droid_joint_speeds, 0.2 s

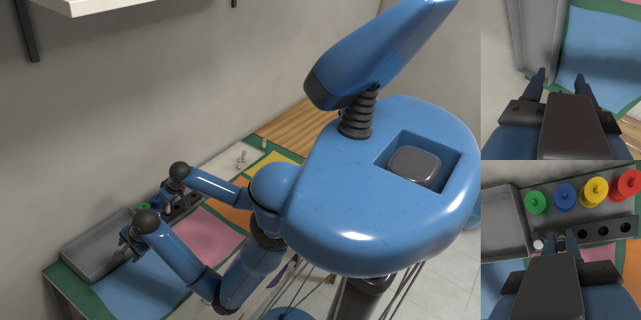R joints -30 34 77 -11 -91 28, 635 53 79, 37 0 -93, 0 -100 1, 21. L joints 16 10 124 7 -108 -102, 522 312 134, 45 0 -89, -89 0 -45, 60. Torso joints 587. Base. Camera -190 759 1113, 46 -66 -60, -79 -61 7

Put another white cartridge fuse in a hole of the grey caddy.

[0.00, 0.00, -0.04, 0.00, 0.04, 0.01, 0.84, 0.00, 0.00, 0.00, 0.00, 0.00, 0.00, 0.36, 0.000, 0.000, 0.000, 0.00]
